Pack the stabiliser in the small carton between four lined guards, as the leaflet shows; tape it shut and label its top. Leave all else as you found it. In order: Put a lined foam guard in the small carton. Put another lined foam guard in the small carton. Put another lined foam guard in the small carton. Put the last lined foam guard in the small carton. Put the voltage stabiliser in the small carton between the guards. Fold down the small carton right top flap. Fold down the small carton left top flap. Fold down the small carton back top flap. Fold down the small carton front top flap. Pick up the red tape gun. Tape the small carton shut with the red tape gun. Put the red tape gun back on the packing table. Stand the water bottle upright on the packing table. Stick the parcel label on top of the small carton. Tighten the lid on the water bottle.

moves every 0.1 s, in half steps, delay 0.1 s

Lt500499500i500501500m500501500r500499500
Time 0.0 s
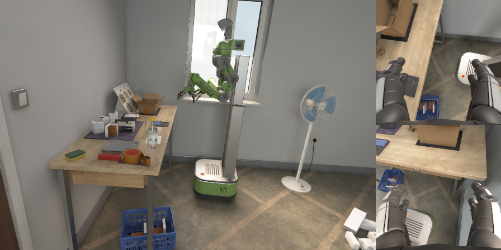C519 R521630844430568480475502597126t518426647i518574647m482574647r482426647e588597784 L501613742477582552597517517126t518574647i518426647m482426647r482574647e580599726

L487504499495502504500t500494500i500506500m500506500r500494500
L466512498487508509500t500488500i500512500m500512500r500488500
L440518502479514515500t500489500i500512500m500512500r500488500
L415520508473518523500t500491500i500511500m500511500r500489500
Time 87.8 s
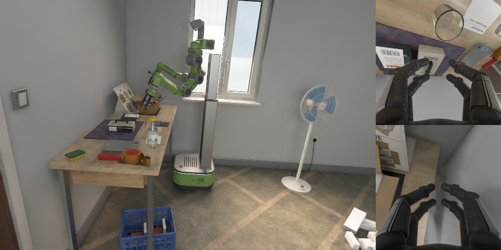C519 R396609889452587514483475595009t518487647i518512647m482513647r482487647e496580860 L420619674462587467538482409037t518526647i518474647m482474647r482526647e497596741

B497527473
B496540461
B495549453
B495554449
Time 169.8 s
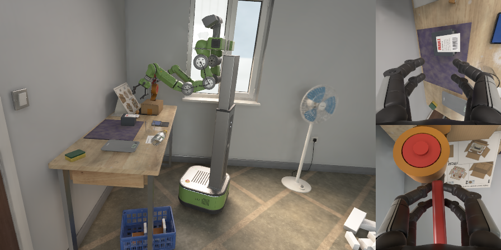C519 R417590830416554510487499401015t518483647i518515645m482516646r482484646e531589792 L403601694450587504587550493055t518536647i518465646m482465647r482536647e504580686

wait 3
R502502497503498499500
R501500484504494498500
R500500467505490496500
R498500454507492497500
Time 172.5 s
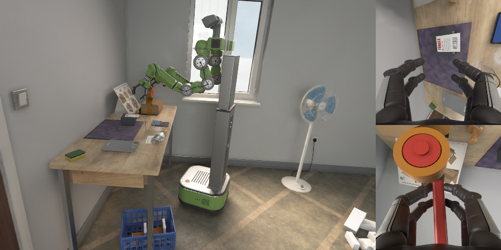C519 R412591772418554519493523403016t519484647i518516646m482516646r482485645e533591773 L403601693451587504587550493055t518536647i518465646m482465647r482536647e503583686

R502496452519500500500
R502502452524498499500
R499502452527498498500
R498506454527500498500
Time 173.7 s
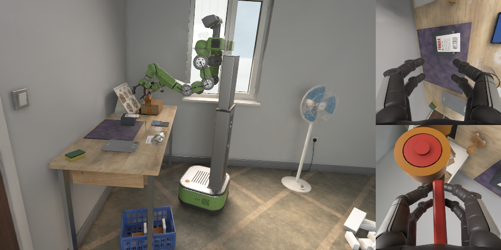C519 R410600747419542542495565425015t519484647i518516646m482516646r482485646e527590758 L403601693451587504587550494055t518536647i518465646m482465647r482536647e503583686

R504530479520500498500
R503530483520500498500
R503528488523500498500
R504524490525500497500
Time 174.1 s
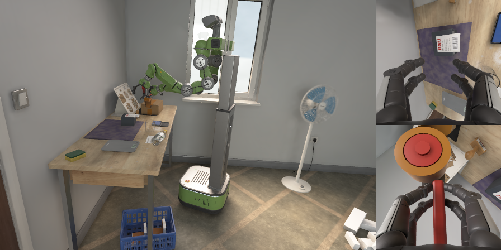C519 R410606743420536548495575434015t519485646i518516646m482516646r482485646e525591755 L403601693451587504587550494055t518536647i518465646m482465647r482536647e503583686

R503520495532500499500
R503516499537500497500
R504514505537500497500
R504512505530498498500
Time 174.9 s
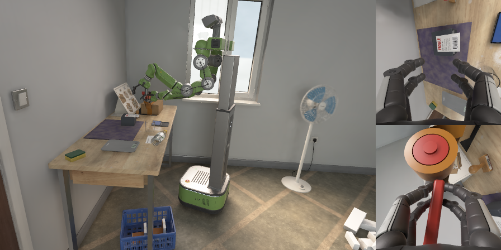C519 R410615742420523556497591459016t520486646i518517646m482513645r482482647e523592751 L403601693451587504587550494055t518536647i518465646m482465647r482536647e503583686

R506500528487500501500
R505482534483502501500
R506472539480502502500
R506472539477500502500
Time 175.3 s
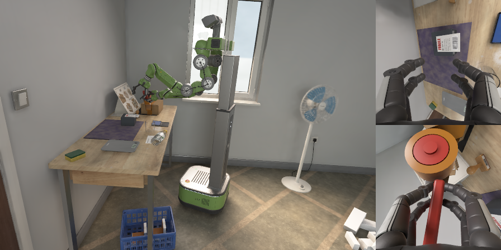C519 R410615747420529553496585447016t520486646i518517646m482513645r482482647e525593755 L403601693451587504587550494055t518536647i518465646m482465647r482536647e503582686

R507470542477500502500m500469483r500536480
R506470539477500502500
R506474535480500502500
R505480529487500501500
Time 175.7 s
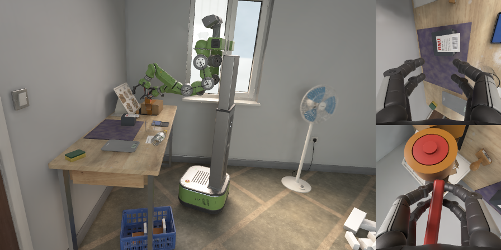C519 R411610754420538546495573432016t520486646i518517646m482513645r482482647e529594761 L403601693451587504587550494055t518536647i518465646m482465647r482536647e503582686

R504488519494500501500
hold
Rt498525486i501467485m501469483r501536479
hold
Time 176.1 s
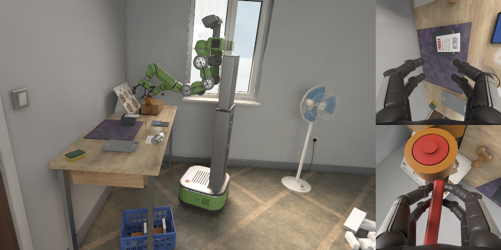C519 R411608757420541543495568427016t519486646i518517646m482513645r482482647e531594763 L403601693451587504587550494055t518536647i518465646m482465647r482536647e503583686

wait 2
Ri501467485m501470484r501536478 L504498505
L503498507
L503498507
hold
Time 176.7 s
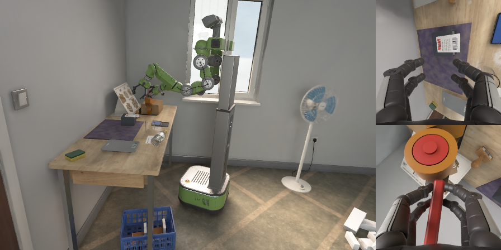C519 R411608757420541544495568427016t519486646i518517646m482514645r482482647e530594763 L403601694451587504587550493055t518536647i518465646m482465647r482536647e503583687

hold
hold
R502494485494500501500
R501490468485500502500
R499472464477500502500i501468485m501469484r501536478
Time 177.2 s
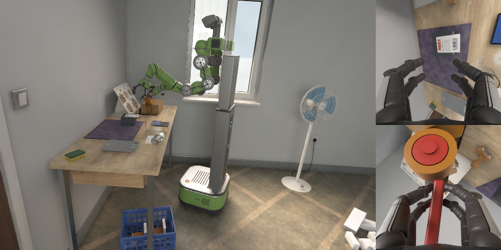C519 R411608755420542542495565424016t518486646i518517646m482515646r482484646e530593762 L403601694451587504587550493055t518536647i518465646m482465647r482536647e503583687

R502456475473500502500i501467483m501467482r501534479
R504426498475500503500
R507408523478500501500
R507396542480500502500
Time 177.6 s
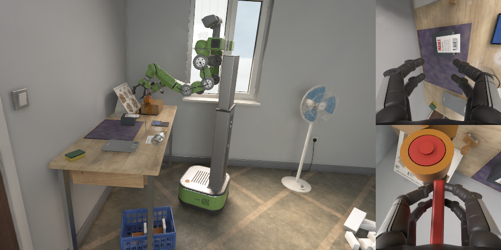C519 R410601750419548535494551414015t518486646i518518647m482516646r482484646e529591762 L403601694451587504587550494055t518536647i518465646m482465647r482536647e503583687

R506404554480500502500
R509416576482500503500
R510428601483500501500e491490537 Le497498501
R512448619485502502500
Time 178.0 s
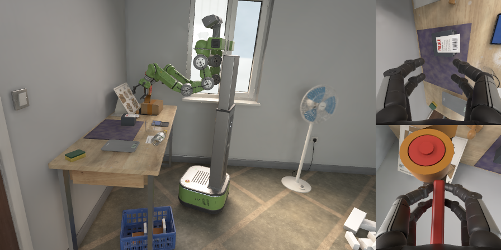C519 R412580764418552526494536407015t518486646i518518647m482516646r482484645e527586768 L403601694451587504587550493055t518536647i518465646m482465647r482536647e503582686

R513460626485502502500
R514476632484502499500
R514482632483502501500
R514494632483504501500
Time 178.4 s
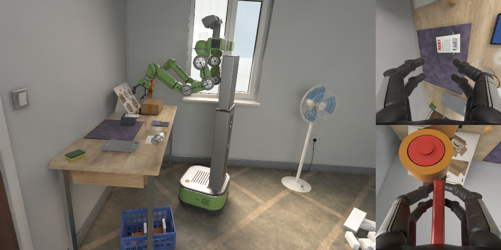C519 R413573787419554520493525403015t518486646i518518647m482516646r482484645e527585776 L403601694451587504587550493055t518536647i518465646m482465647r482536647e503582686

R513498633483504501500
R513502633483502501500
R514506632484502499500
R514512632482502498500e493488533 Le494508501
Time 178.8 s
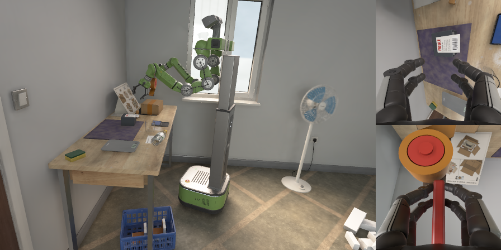C519 R415574819419557513491510401015t518486646i518518647m482516646r482485645e526582791 L403601694451587504587550493055t518536647i518465646m482465647r482536647e503582686

R515516630481502500500
R513526629483502501500t500524487i501466483m501466482r501533481
R514532625484504499500
R512540612487504499500
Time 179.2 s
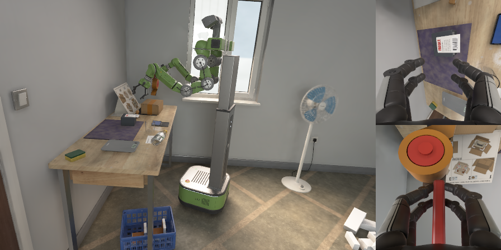C519 R417578843419558506491498400015t518486646i518517647m482516646r482485645e524579801 L403601694450587504587550493055t518536647i518465646m482465647r482536647e502583686

R511538595488502500500
R510532570491502499500
R508522548496502500500
R504510519
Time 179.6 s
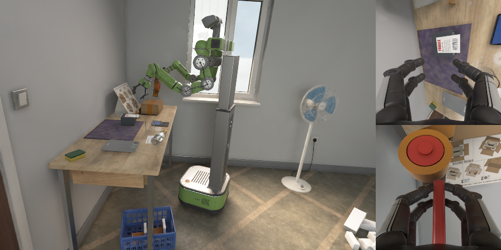C519 R419586864420559502489488401015t519486646i518517647m482516646r482485645e523576813 L403601695450587504587550493055t518536647i518465646m482465647r482536647e502583686

R503500502500502500500
hold
R502496497500500500500
R502496497
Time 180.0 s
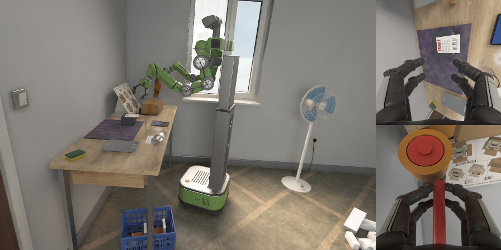C519 R419588867420560502488487401015t519486646i518518647m482516646r482485645e522575814 L403601695450587504587550493055t518536647i518465646m482465647r482536647e502583686

hold
Ri501465482m501466482r501533481
hold
hold
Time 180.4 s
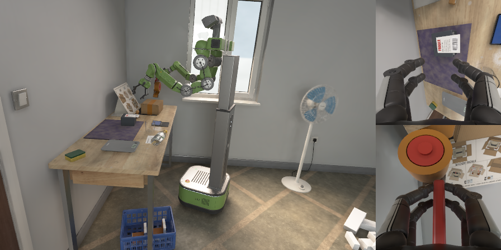C519 R419588867420560501489487401015t519486646i518518647m482516646r482485645e522575814 L403601695450587504587550493055t518536647i518465646m482465647r482536647e502583687

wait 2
R503516495500498500500e503496495 Le504490500
R503538492500496500500e506504494
R504554490500496500500e507514493
R504558490500496500500e503524495 Le497500501
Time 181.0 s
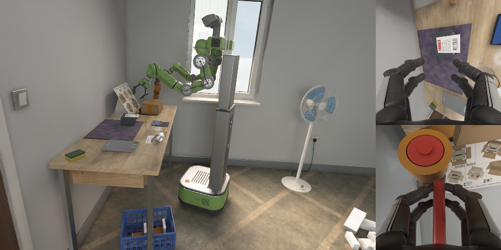C519 R419596866420560500491487401015t519486646i518518647m482516646r482485645e523577813 L403601695451587504587550493055t518536647i518465646m482465647r482536647e503582686

R502546489497496501500
R502538485491496499500
R502520482480498502500
R501506479470500502500
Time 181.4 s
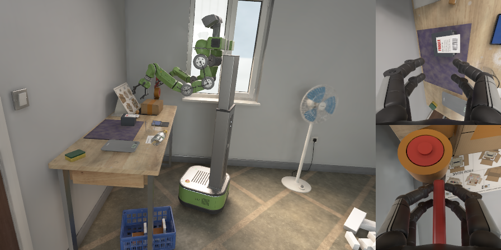C519 R419604863420560495493482402015t519486646i518517647m482516646r482485645e524579813 L403601695451587504587550493055t518536647i518465646m482465647r482536647e503582686

R501496479470500502500i501466481m501465481r501532482
R503494481473500502500t500524488i501465481m501463480r501529484
R502482485483500501500i501464480m501461479r501526486
R500466488i501464479m501460477r501525487
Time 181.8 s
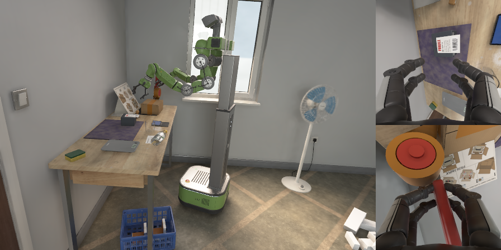C519 R419604861419557484493465406016t517486645i518518648m482521649r482489643e524578815 L403601695450587504587550493055t518536647i518465646m482465647r482536647e503582686

R499456490
R501454491497500501500
R503458492502500501500r501524488
R503464492504500500500
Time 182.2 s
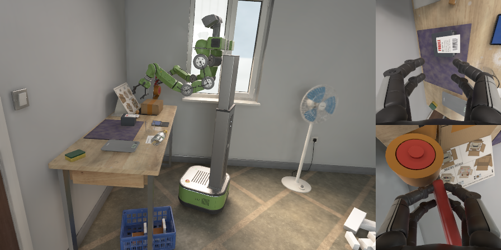C519 R419596860419557486493468406016t517486645i518518648m482521649r482489643e523576815 L403601695450587504587550493055t518536647i518465646m482465647r482536647e503582686

R501474491510500499500
R500480488513500499500
R500486488513500499500t501523489m500460476r500526486
R500486488512500500500
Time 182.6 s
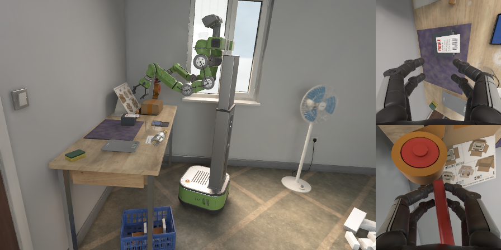C519 R419592859420559491493476403015t518486646i518517647m482518647r482487645e523576813 L403601695450587504587550493055t518536647i518465646m482465647r482536647e503582686

R502488489509500501500m500462478r500529484
R504492490507500500500i500466481m500464480r500531484
hold
hold
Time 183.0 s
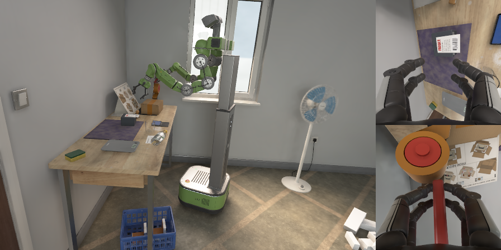C519 R419591857420560494493482402015t519485646i518516647m482516646r482485645e523576811 L403601695451587504587550493055t518536647i518465646m482465647r482536647e503582686

hold
R502496494504498500500
R502498489508496498500
R502498482510496499500
R503496481507498500500
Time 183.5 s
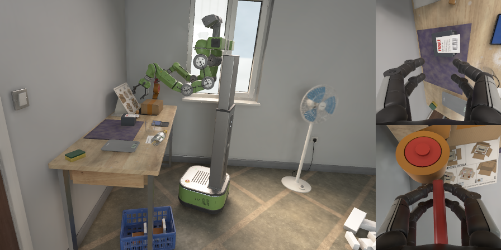C519 R419591857420560495494484401015t519485646i518516647m482516646r482485645e524577810 L403601695451587504587550493055t518536647i518465646m482465647r482536647e503582686

R503498481507498500500
R501500479506500499500
R498498473507500500500
R500498467507500500500
